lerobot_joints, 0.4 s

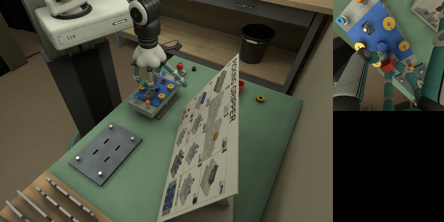R joints -19 17 137 1 27 87, 394 118 121, -1 0 -100, 36 -93 -1, 26, tips 0 -21 147, 112 -36 129, 13 17 147, -13 17 147, -113 -36 129. Torso joints 775. Base. Camera 938 -186 636, -57 38 -73, 57 82 -2
{"j1.pos": -19.1, "j2.pos": 16.8, "j3.pos": 136.8, "j4.pos": 0.8, "j5.pos": 26.5, "j6.pos": 87.1, "grip.pos": 17, "thumb_x.pos": 0.0, "thumb_y.pos": -21.0, "thumb_z.pos": 147.0, "index_x.pos": 112.3, "index_y.pos": -36.3, "index_z.pos": 129.4, "middle_x.pos": 12.7, "middle_y.pos": 17.1, "middle_z.pos": 146.6, "ring_x.pos": -12.6, "ring_y.pos": 17.2, "ring_z.pos": 146.9, "little_x.pos": -112.5, "little_y.pos": -36.5, "little_z.pos": 129.3, "t1.pos": 774.7, "forward.pos": 0.0, "left.pos": 0.0, "turn_left.pos": 0.0}

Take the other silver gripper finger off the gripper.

{"j1.pos": -19.1, "j2.pos": 18.8, "j3.pos": 136.8, "j4.pos": 0.8, "j5.pos": 24.5, "j6.pos": 87.0, "grip.pos": 11, "thumb_x.pos": 0.0, "thumb_y.pos": -15.7, "thumb_z.pos": 146.9, "index_x.pos": 113.3, "index_y.pos": -36.3, "index_z.pos": 129.4, "middle_x.pos": 9.9, "middle_y.pos": 13.7, "middle_z.pos": 146.7, "ring_x.pos": -9.3, "ring_y.pos": 13.2, "ring_z.pos": 147.0, "little_x.pos": -113.5, "little_y.pos": -36.5, "little_z.pos": 129.3, "t1.pos": 774.7, "forward.pos": 0.0, "left.pos": 0.0, "turn_left.pos": 0.0}
